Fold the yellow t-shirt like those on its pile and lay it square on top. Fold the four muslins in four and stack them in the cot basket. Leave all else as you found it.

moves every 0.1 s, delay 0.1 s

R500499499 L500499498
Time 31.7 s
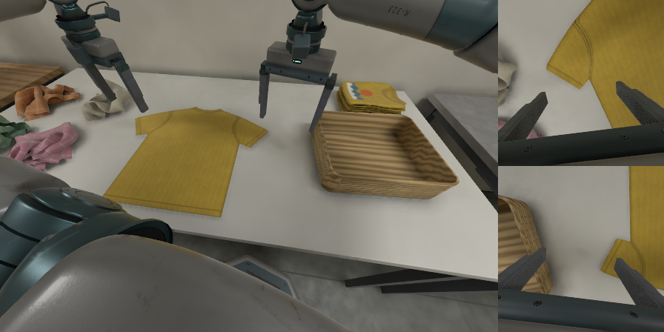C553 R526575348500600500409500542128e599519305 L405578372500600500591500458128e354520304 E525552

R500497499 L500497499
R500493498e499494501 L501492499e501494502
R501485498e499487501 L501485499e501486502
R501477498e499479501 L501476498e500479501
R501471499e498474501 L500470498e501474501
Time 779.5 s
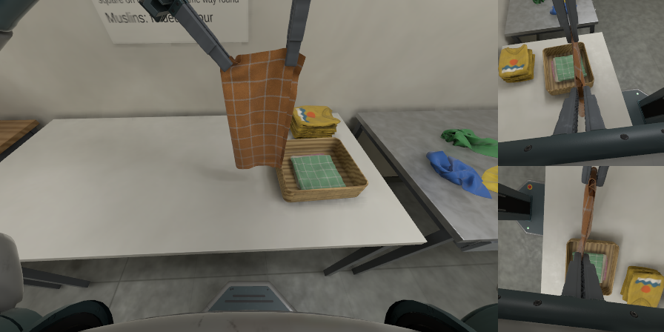C550 R522533353497600493498507600002e590474305 L489534353565576494499493400011e380521320 E500549

B500436502
B501440502
B501446501
B500451501
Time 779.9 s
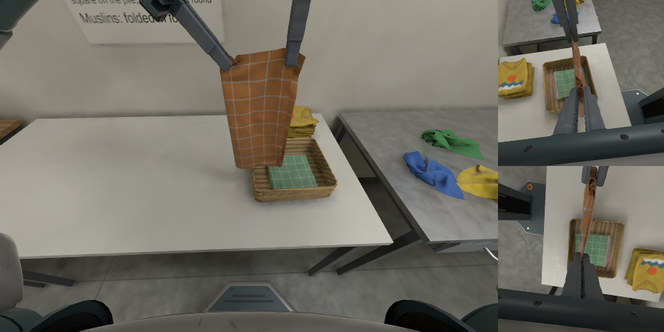C550 R522533353497600493498507600002e590474305 L489534353565576494499493400011e380521320 E500549

B500458501
B500464501
B500472501
B500479501
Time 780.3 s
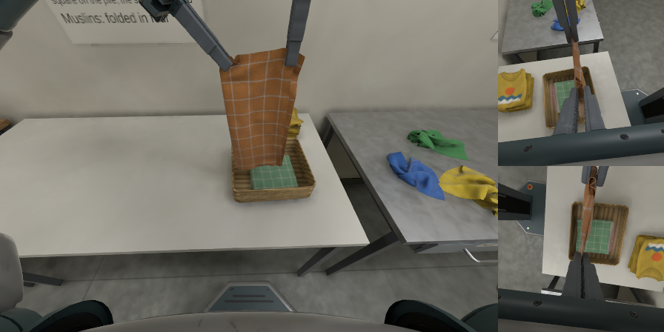C550 R522533353497600493498507600002e589474305 L489534353564576494499493400011e379521320 E500549

B500487501
hold
hold
hold
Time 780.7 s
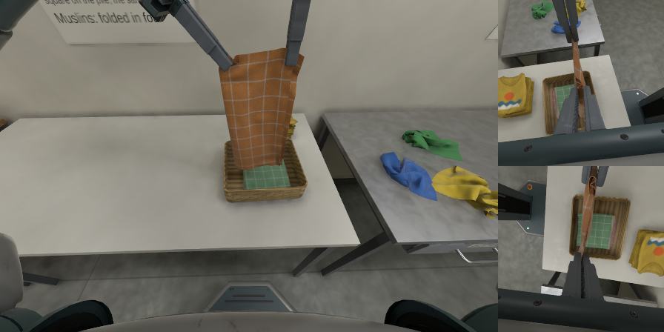C550 R522533353497600493498507600002e589474305 L489534353564576494499493400011e379521320 E500549

hold
hold
hold
hold
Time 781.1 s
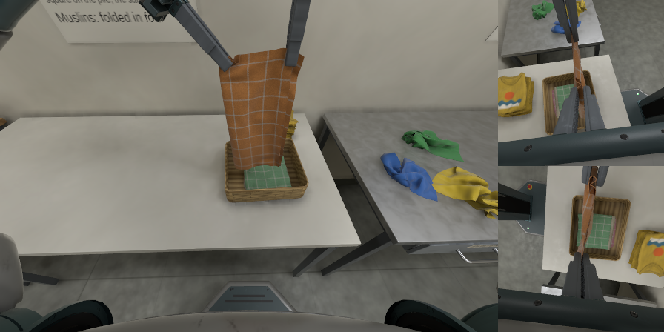C550 R522533353497600493498507600002e590474305 L489534353565576494499493400011e380521320 E500549

hold
hold
hold
hold
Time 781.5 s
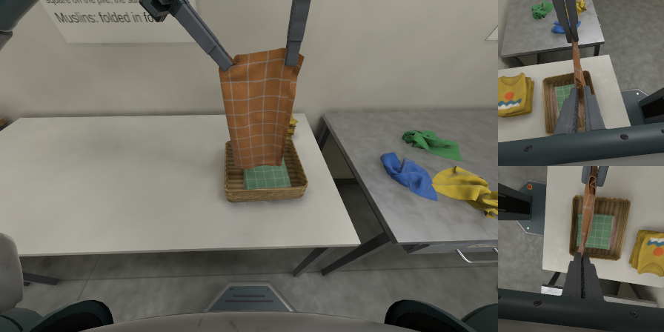C550 R522533353497600493498507600002e590474305 L489534353565576494499493400011e380521320 E500549

hold
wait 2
R502500498 L502500498
R504500498 L505500497
R509501496 L509501495
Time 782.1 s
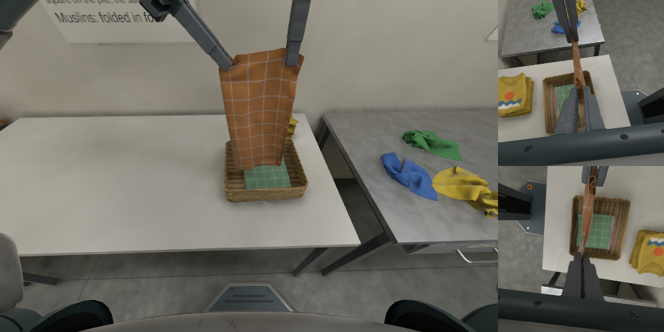C550 R522533353497600493498507600002e590474305 L489534353565576494499493400011e380521320 E500549

R513502495500499500500 L513502494500499500500
R517504493 L517505492
R520507492500498500500 L520507490
R521510490 L521510488500498500500
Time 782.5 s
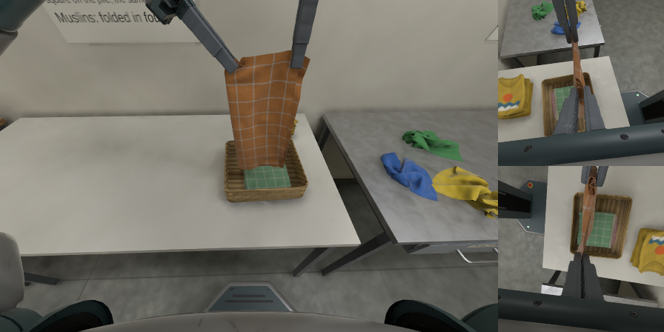C550 R525534352497600493497507600002e594475304 L493535351565576495500493400011e382521321 E500549

R521513488500498500500 L521513486
R517517486 L517517485501498500500
R512520485500498500500e517506496 L512521483501498500500e499504501
R507525483e514505497 L507525482e494507498
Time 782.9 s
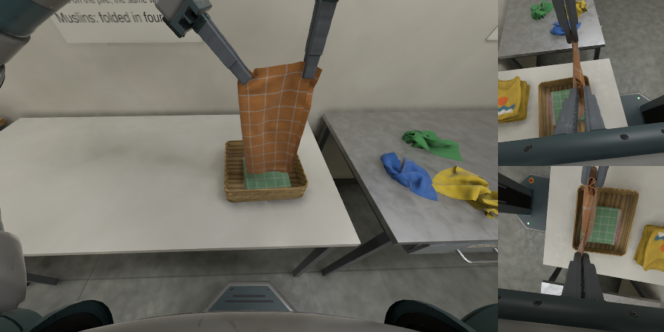C550 R532538349497600493495507600002e602477302 L500539347565576496502493400011e383522323 E500549

R503529482 L503529482500499500500
R501531487 L500532488
R500532496 L499532496
R500530509 L499530508
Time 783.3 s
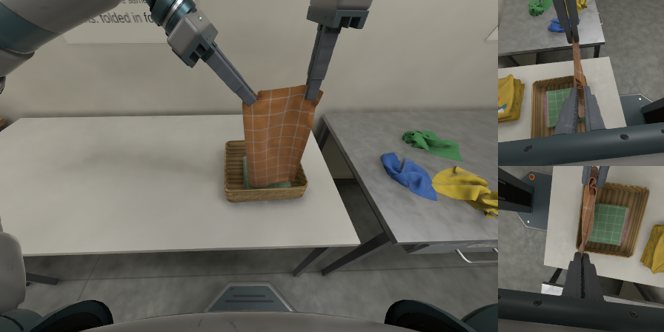C550 R534548344497600493494507600002e606479301 L502549342565576498504494400011e381525322 E500549

R499528518 L499528517
R499523524501500500500e492512517 L499523525
R499519528e489511517 L499520528
R499515530e488511517 L498515530502499500500e506510506
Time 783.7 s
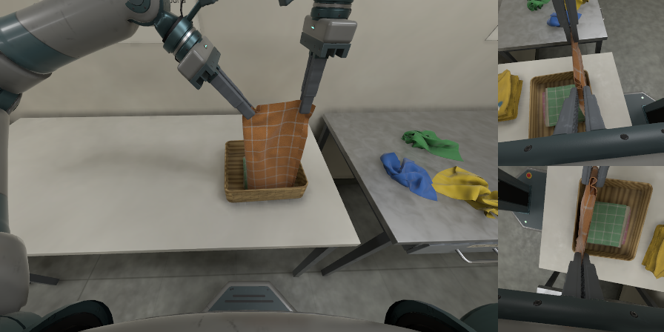C550 R534557347497600492494507600002e606484306 L502558346565576497503494400011e380532323 E500549

R498514532502500500500e487513519 L498514531e507509506
R498514532e487513519 L498514532
R498515532502500500500 L498515533502499501500
R499516532503500500500 L498516532
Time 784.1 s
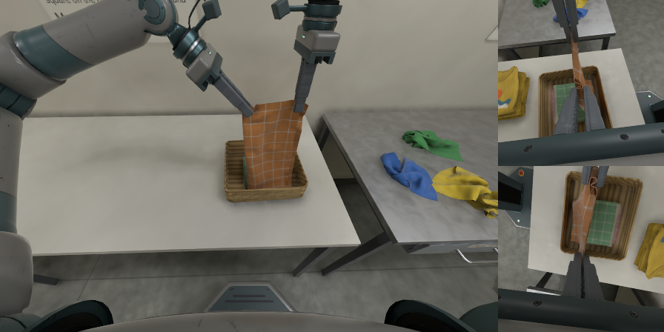C550 R533564360497600494494506600002e602487311 L501564358565576498503495400011e382535325 E500549

R499516531 L498516531503499500500
R499516530503500500500 L499516530
R499516530503500500500 L498516530503499500500
R498517530 L498517530
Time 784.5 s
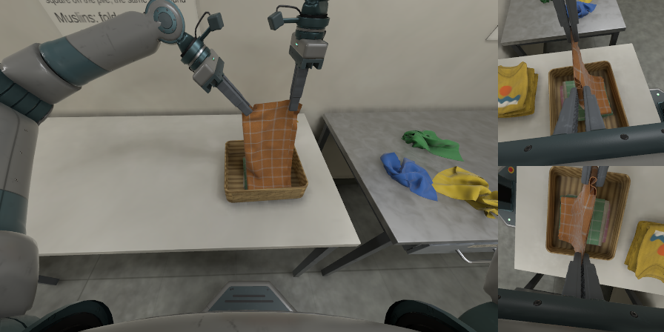C550 R533570371497600496494504600002e598492317 L500571369565576500504497400011e385539328 E500549

R499519529e486516516 L498519529502499501500e511510507
R498521528502500501500 L499521528e511511507
R499522527 L499522527502499500500e511512507
R499524524502500500500 L499524525
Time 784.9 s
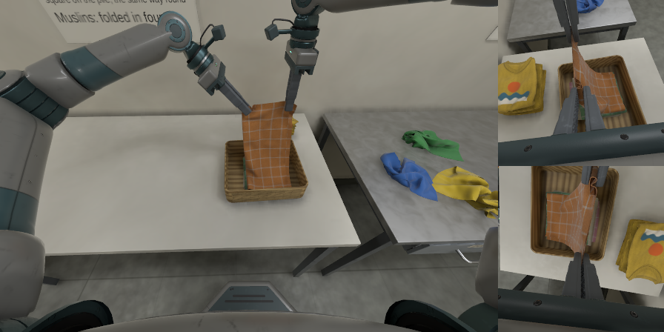C550 R532576381497600498494502600002e594497322 L500577379564577502505499400011e388543330 E500549

R499525522502500500500 L499525522
R499528519 L499527520501499500500
R500529517 L499529517
R500530513 L499529514
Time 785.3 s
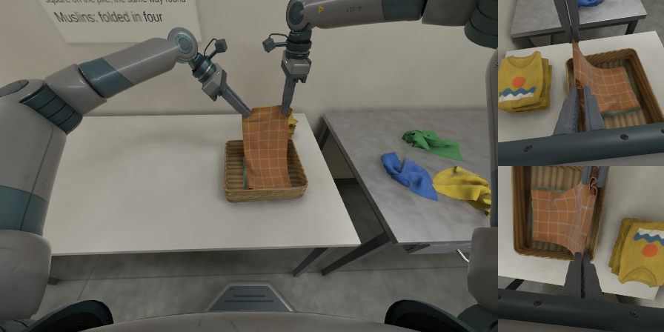C550 R531585390497600499494501600002e590503327 L499586388565576503505500400011e391548332 E500549

R500528511 L500528510
R500525508 L499525508e505513502
R500522505 L500522505
R500517503 L499518503
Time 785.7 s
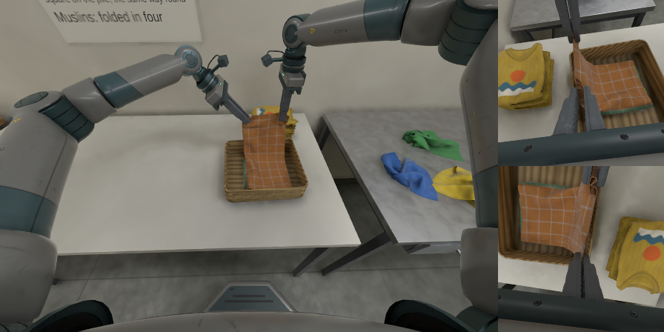C550 R531595394497600499494501600002e589510331 L499596392565576503505500400011e393554332 E500549

R500514501 L500515502
R500509501 L500510501
R500506500 L500506500
L500502499
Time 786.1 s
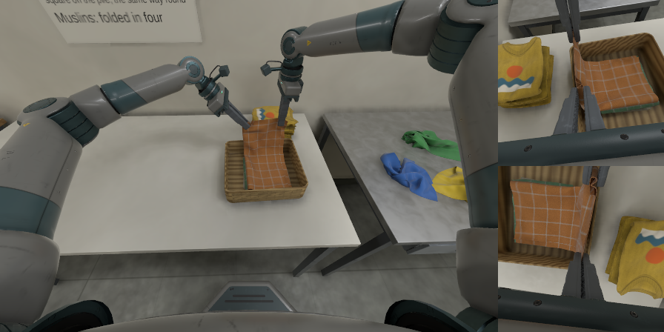C550 R531601395497600500494500600002e588513332 L499602394565576503506500400011e394557333 E500549

hold
R501499499
hold
hold
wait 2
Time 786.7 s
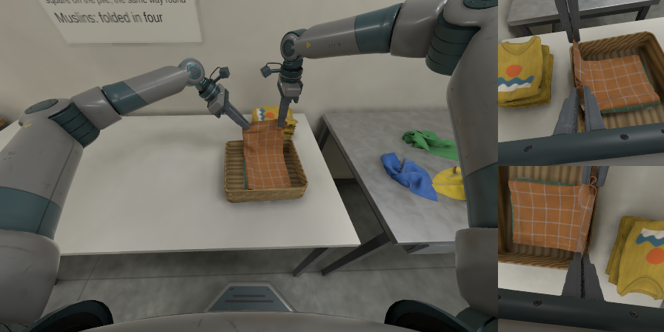C550 R531602396497600500494500600002e588514333 L499603394565576504506500400011e394558332 E500549

R501499498 L501499499
R502499498
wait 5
R500499497 L501499497
R500499495501500500500 L501499494501500500500
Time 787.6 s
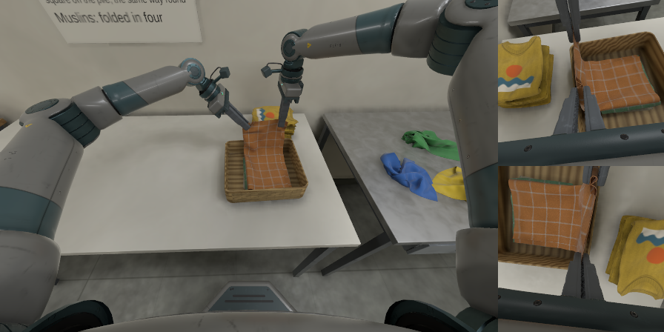C550 R532602395497600500494500600002e588514332 L499603394565576504506500400011e394558333 E500549

R501499491502500500500 L501499490502499501500
R502499486503500500500e507492494 L501499486
R502499480504500500500 L502499481503499500500
R502499476504500501500 L502500477504499500500
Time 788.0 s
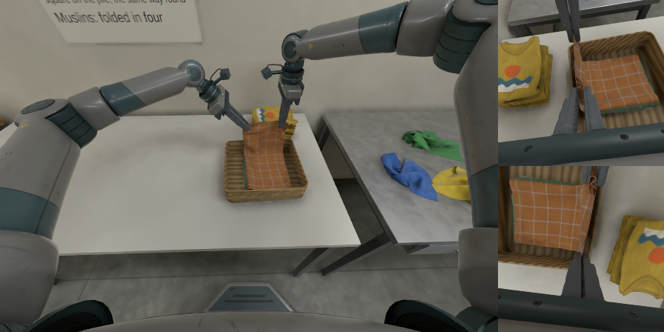C550 R532602393497600501494498600002e590512331 L499603391564577505506502400011e392557332 E500549

R502501474505500501500 L502501473505498500500e485498492
R502502472505500501500 L502502472505498500500e484497491
R502504471505500500500 L503503471504498500500e486497492
R502505471504500500500e516497491 L503505471504499500500e487500492
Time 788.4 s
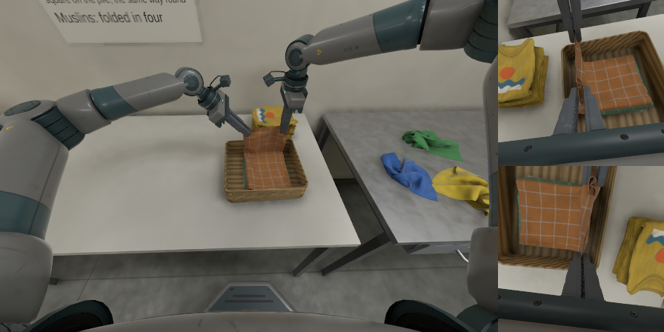C550 R533603385496600508494492600002e596507327 L500604383564576511508507401011e386557329 E500549

R503507471504500500500e519506494 L502507470504499500500
R503508472504500501500 L502509471504499500500
R503511473504500501500 L503511472504499500500
R502512474504500501500 L503512474504499500500
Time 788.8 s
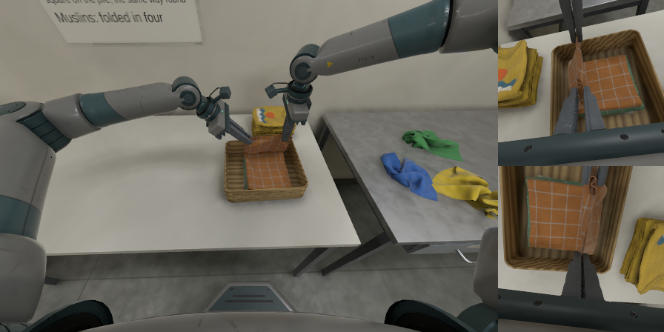C550 R533605376496599513494487599002e602506324 L501606374564576516510512401011e382556326 E500549

R501513476504500500500e509506498 L502513475504499500500
R501515477504500500500e511514501 L501515477503499500500
R502518479503500500500e510517503 L502518479503499500500
R502521481503500500500 L502521481503499500500
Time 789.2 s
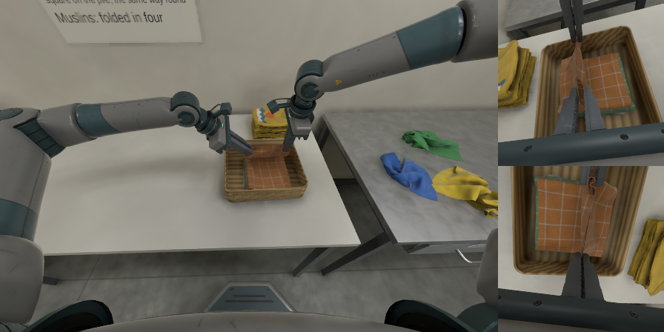C550 R534610368496598518494482598002e606507322 L502611366563575520512517402011e379559324 E500549

R502523483503500501500 L502523481503499501500
R502524484504500500500e506519505 L502524482503499501500
R502523485e509526506 L502524484503499500500
R502523486503500500500 L502524486503499500500
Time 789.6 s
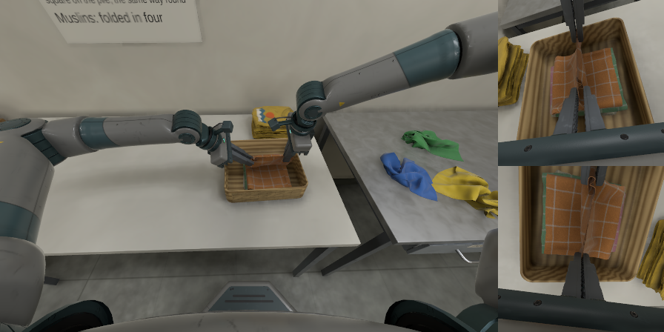C550 R535618362495597522495478597002e609512323 L502618359563574524513520403011e378564323 E500549

R502522488 L501522488
R501520490502500501500 L501520490
R500516492 L501516492501499500500
R500512494 L501513493
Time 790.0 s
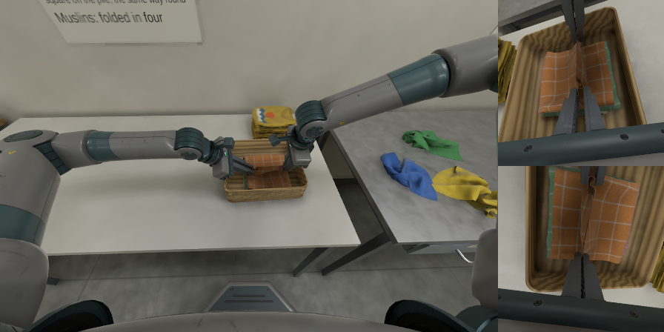C550 R535626358495597524495475597002e611520325 L503626355562574526514523404011e378571321 E500549

R501509495501500500500 L501509495
R501506496 L500506496
hold
hold
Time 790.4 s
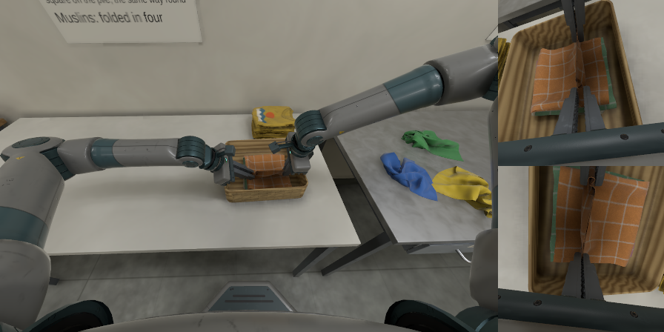C550 R535630356495597525495474596002e611523326 L503630354562573527514523404011e378575321 E500549

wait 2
R500502498 L500500498501500500500
R500504497501500500500 L500501497
R500507495 L500503495
R500508494502500500500 L500503494501499500500
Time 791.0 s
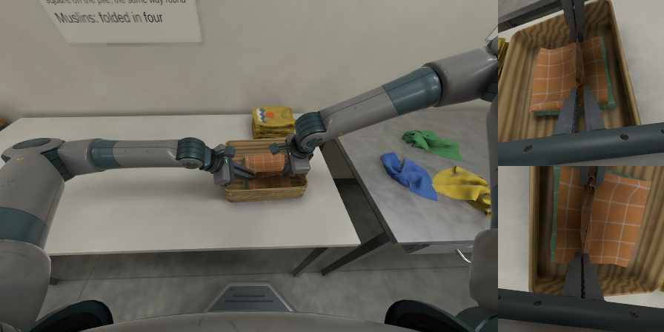C550 R535631356495597526495474596002e611523326 L503631353562573528514524404011e378575320 E500549

R500508494 L501503494
R500506494501500500511 L501502495501500500510e501502500
R501503495499500500500 L501501496499501500500e501496502
R501502496496500500504 L500500496497501500500
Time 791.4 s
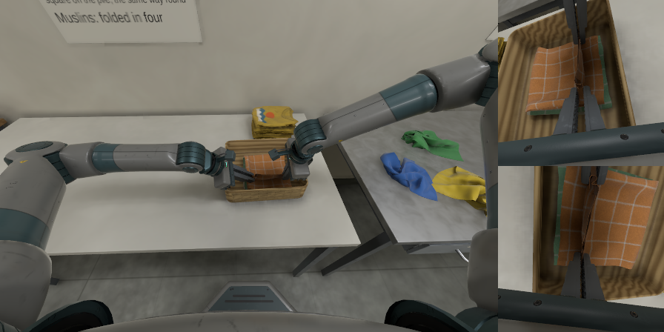C550 R535633354495596527495473596013e611526327 L503632352562573529515525404021e378577320 E500549

R501501496493500499500 L500500495494502500495
R500500496490500499504e498502502 L500500495491503500500
R500499494488500499500 L500500494489504500500
R500499494486500499503 L501499494487505500510
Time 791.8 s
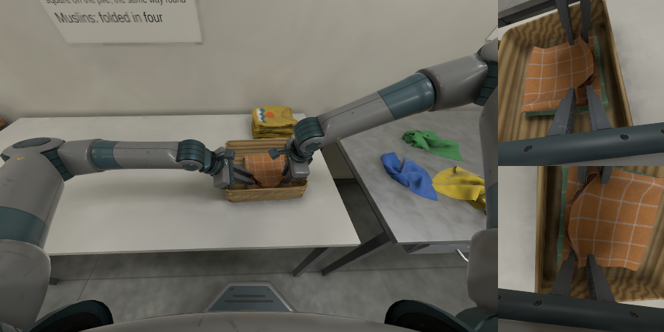C550 R535634353496598521495479598021e611526327 L503633350563574523513519403021e378574321 E500549

R501499493485500499500 L501500493486506500503
R500499492484500499500 L501499493485506499500
R501500491483500499500 L500499492484506499500
R500499491483500500500 L500498491484506499500
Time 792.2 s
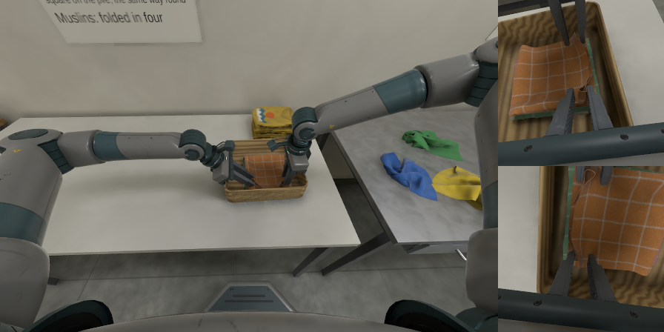C550 R536634351497600506494494600024e610527328 L503633349564577509507506400024e379570323 E500549

R500499491484500500500 L501498491485505499500
R500499491485500500500 L501499491486505499500
R500499491486500499500 L501499491487505499500
R500498492487499499500 L501498491489504499500
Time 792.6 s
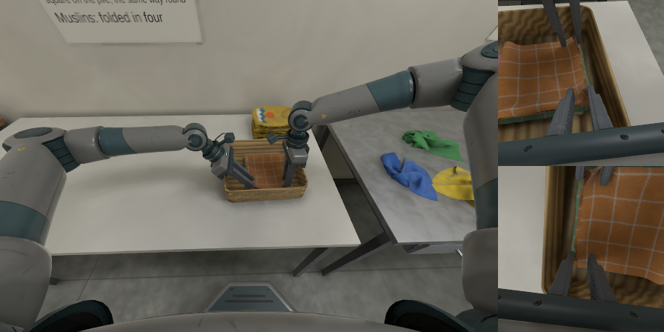C550 R536634348497599484495516599024e608530330 L503633346565575489500485401024e381570324 E500549

R500496492490499499500 L501496492491503499500
R501494493493500500500 L500494492493502499500e504502502
R501489495e497495500 L500489494e502496502
R501484496499500500500e500490498 L500484496500501500500
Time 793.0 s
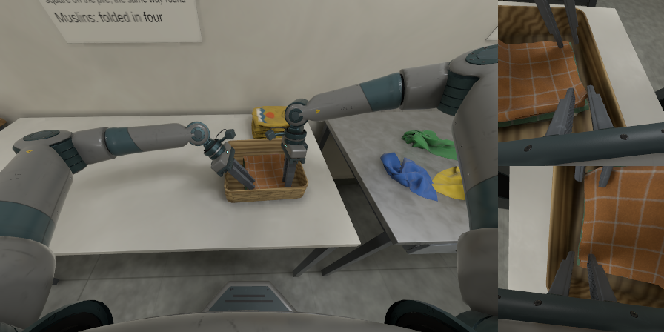C550 R536633346498596471494529595024e606533331 L504632343565573477496473404024e383572324 E500549

R500478498502500500500 L500479498502500502500
R500475498503500500500 L500475499504499503500
R500473501505500501500 L499473500505499505500
R501472503507500502497 L498473502506499507500
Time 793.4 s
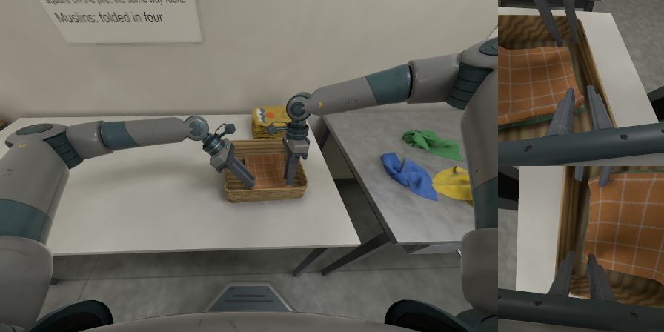C550 R536627345498596471494529596024e607528330 L504626343564574477496474404024e383567325 E500549

R502472505507500502500 L497474504507499509500
R503472507508501502500 L497474507507499510497
R503473510507501502500 L496475509507499510500e511466509
R503473512507500503500 L495475511507499510500e510467507
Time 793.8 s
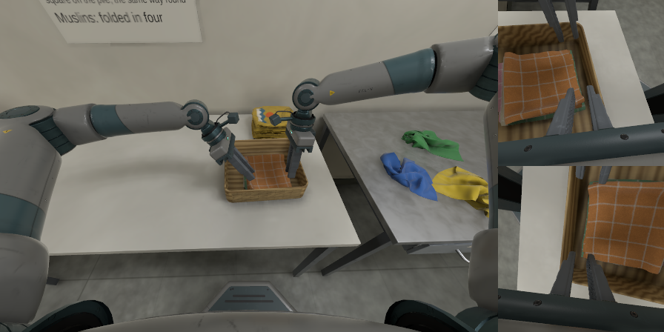C550 R536619346496597478494522597021e611522326 L503618344558580483499480402023e384557328 E500549

R504475514507500503500 L494477511506498509500e509468505
R504478514507500502500 L494479511506498508500
R503483511 L495485509505499506500
R502488508504500501500e500493497 L496489507503500505500
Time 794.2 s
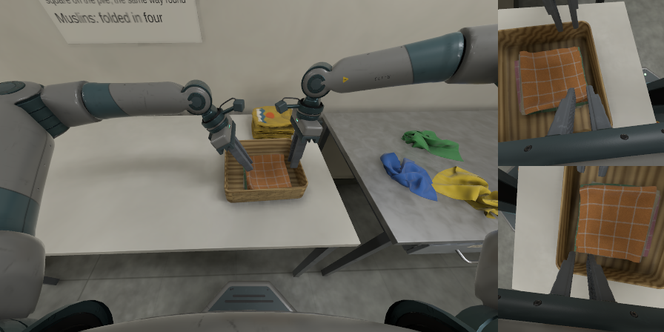C550 R538609352493599488494512599021e615518322 L501609348548587492503489401021e387546329 E500549

R501493504 L497494504
hold
hold
hold
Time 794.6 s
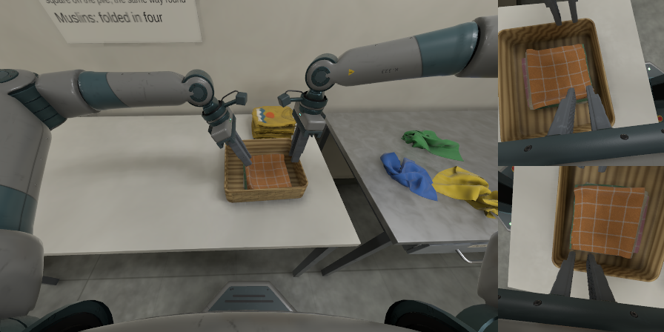C550 R538606354492599491494508599021e616516321 L500607350544589494504491400021e389542330 E500549

R499501504500500500497 L500500504501500501497
R498502509501501501491 L500502510502500502500
R497506520502501502500 L500506520502500505495
R496509529503500503496 L501509528503499508490
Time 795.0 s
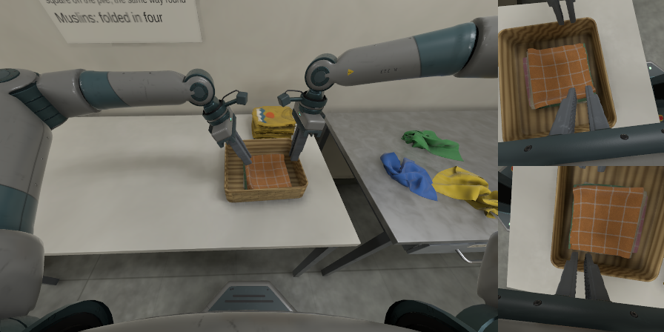C550 R538607355492599491494508599012e615516321 L500607352543590495504492400018e389542331 E500549

R495513535504500503500 L501513535503499510500
R495516536504500503493 L501516537504499511495
R494519535505501504500 L500519537504499511500
R494521534505500504500 L500520536505499511500e534500513
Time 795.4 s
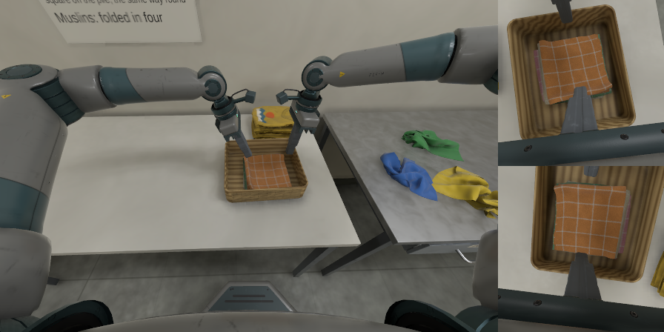C550 R536611366488599495494505600000e613521324 L500611363534594497505495400000e398541334 E500549

R494523534504500503500 L500523535504500509500e533503512
R493525534502500502500 L500525535502500508500
R493528530e481522515 L500528531501500506500
R494529524501500501500e483521513 L499529524500500505500
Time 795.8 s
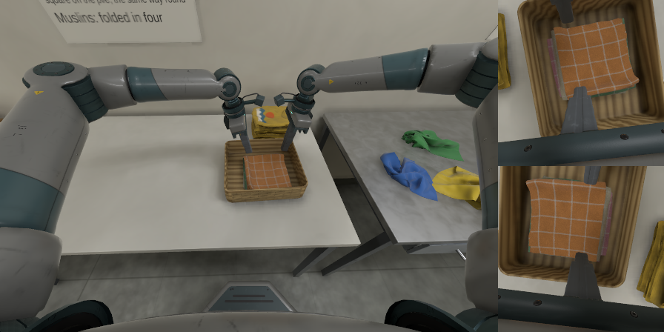C550 R534619378484599498494501600000e609528329 L500619375523597501505500400000e408542338 E500549

R496527514501500501500 L500527514501500504500
R499523505 L500523506
R499516500 L500517501
R500512499 L500512499
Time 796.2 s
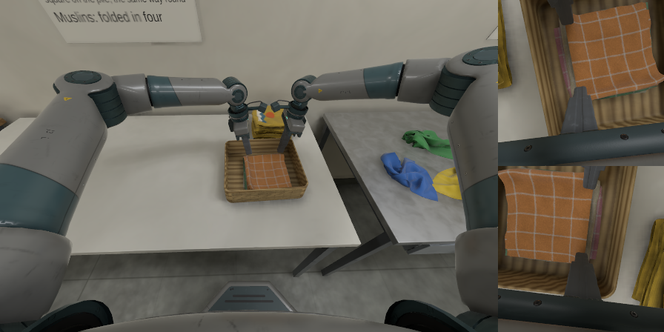C550 R533629385483599498494501600000e605534332 L500629382518598500505500400000e415547340 E500549

R499511499 L499509499
R499513499 L499510499
R499513499 L499511499
R500512499 L500512499
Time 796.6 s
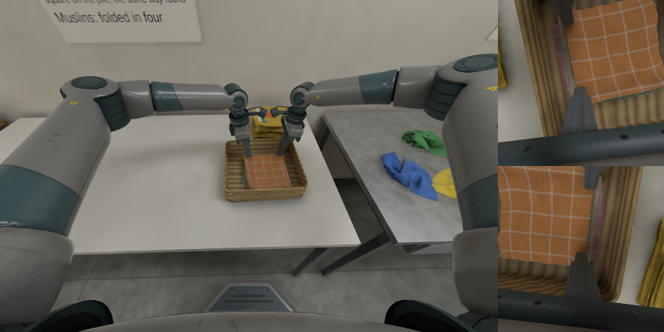C550 R533633385483599499494500600000e604537333 L500633382517598501505500400000e415550340 E500549

R500510499 L500510499
R500509499 L500509499
R500506499
R500503499 L499503499
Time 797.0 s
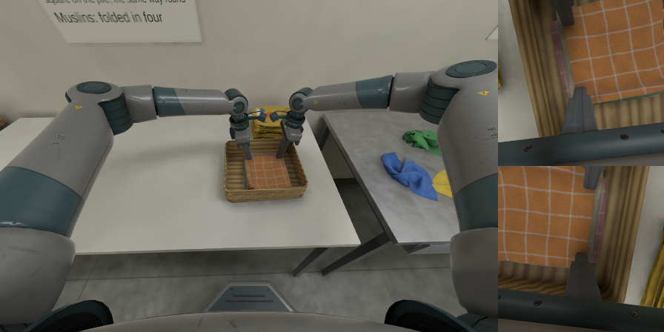C550 R533638385483599499494500600000e604540333 L500637382518598501505500400000e416552341 E500549

hold
hold
R499496498 L499496499
R499491498 L500491499
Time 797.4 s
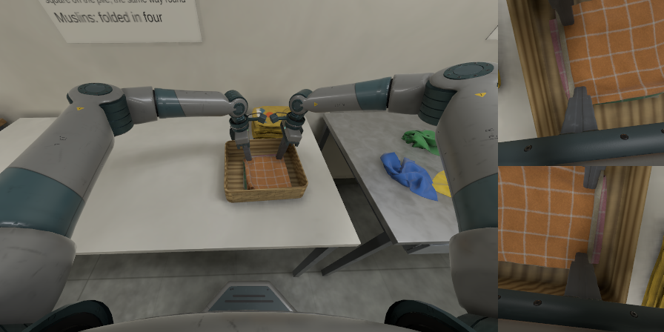C550 R533639385483599499494500600000e604540333 L500638382518598501505500400000e416553341 E500549

R499484499 L500484499
R500479499 L500479498e501488500
R501474498 L499476497e500486500
R501471497 L499475495e498486499
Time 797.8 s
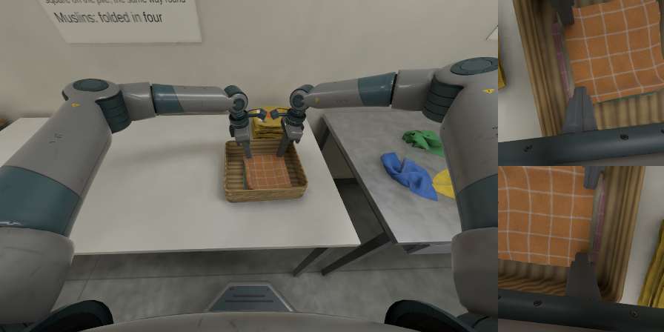C550 R533634385483599499494500600000e605538333 L500633382518598501505500400000e415551340 E500549

R503468494 L499479487e497488499
R505469490 L499483481
R505476491 L499489483
hold
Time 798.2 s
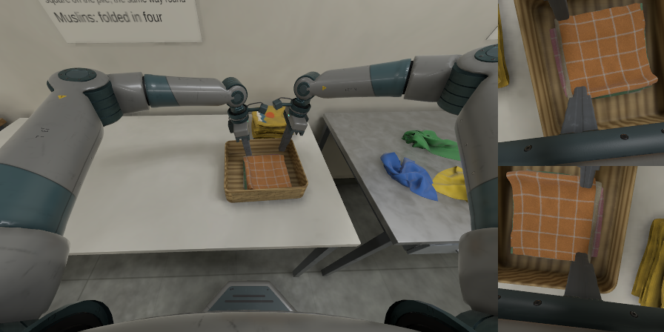C550 R534623383483599499494500600000e607532330 L500626378517598501505501400000e413545340 E500549

R500496497500500500500
hold
L500499499
R501497497 L500498495
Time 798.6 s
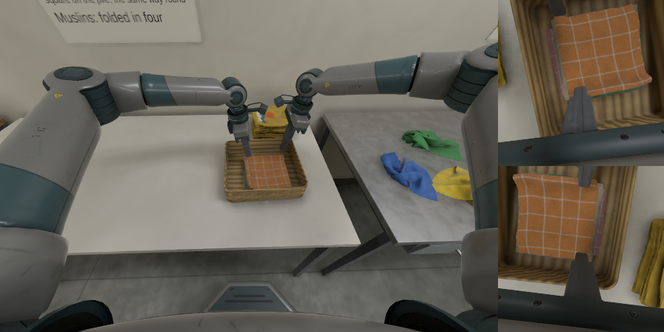C550 R535622382483599499494500600000e608531329 L500626377518598501505500400000e412544339 E500549

R505490488 L500496481
R510481478e514486489 L500495465
R513474471 L500496453
R513471469 L500498448
